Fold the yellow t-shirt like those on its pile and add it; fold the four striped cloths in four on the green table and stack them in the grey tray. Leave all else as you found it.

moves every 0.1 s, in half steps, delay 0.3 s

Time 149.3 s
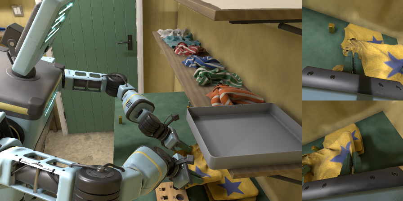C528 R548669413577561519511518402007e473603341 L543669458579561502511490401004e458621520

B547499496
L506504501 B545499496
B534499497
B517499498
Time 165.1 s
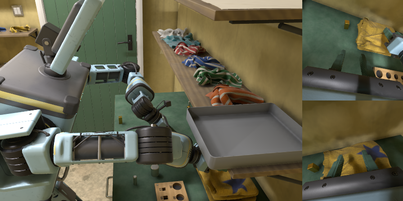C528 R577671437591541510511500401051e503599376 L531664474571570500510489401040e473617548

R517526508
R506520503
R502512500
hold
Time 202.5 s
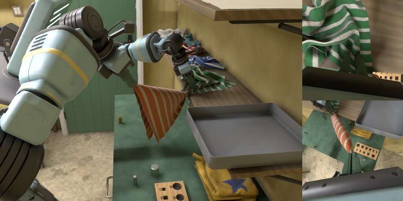C528 R488569405544581539566500425002e445563320 L549612496548588501502500400014e455586525

R497500490
R497500490
R497500490
R497500490
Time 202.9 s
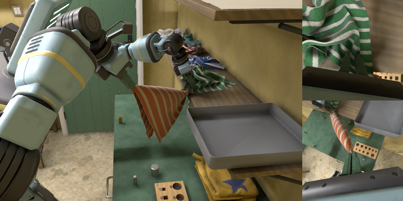C528 R487569403544581539566500425002e444564319 L549612496548588501502500400014e455586525

R497500490
R497500490
R497500490
R497500490
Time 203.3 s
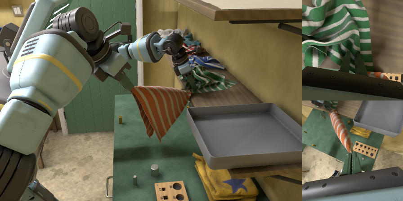C528 R487569401544581539566500425002e443565317 L549612496548588501502500400014e455586525

R497500492
R499500492
hold
R500500498
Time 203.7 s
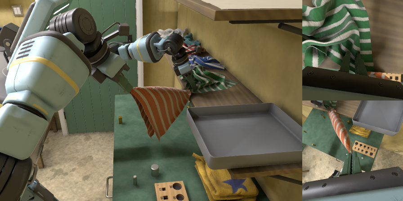C528 R486569398544581539566500425002e442566315 L549612496548588501502500400014e455586525

hold
hold
hold
hold
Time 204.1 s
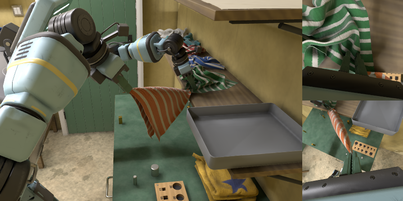C528 R486569398544581539566500425002e441566315 L549612496548588501502500400014e455586525

hold
hold
hold
hold
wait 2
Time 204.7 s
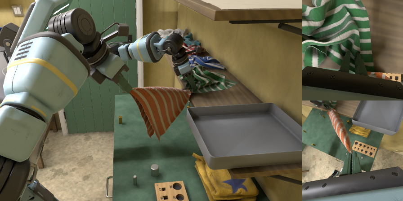C528 R486569398544581539566500425002e441566315 L549612496548588501502500400014e455586525

R498498498
R497498494
R495496491
R495496489498500500500
R495496489
R495496491
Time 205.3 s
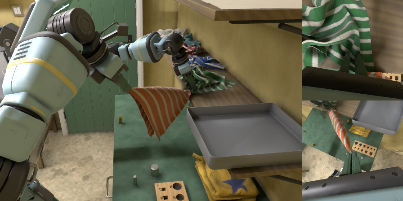C528 R485569397544581539566500425002e441567314 L549612496548588501502500400014e455586525

R495494491
R495494489500500500500
R495496489
R495496489
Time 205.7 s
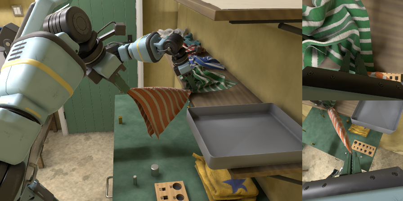C528 R484568395544581538566500425002e440567313 L549612496548588501502500400014e455586525

R495494489
R495494489
R497496492
hold
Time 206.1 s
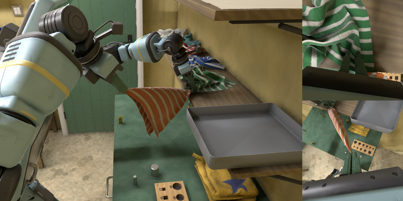C528 R483567393544581539566500425002e439567312 L549612496547588501502500400014e455586525

hold
hold
L502512502
L502516502
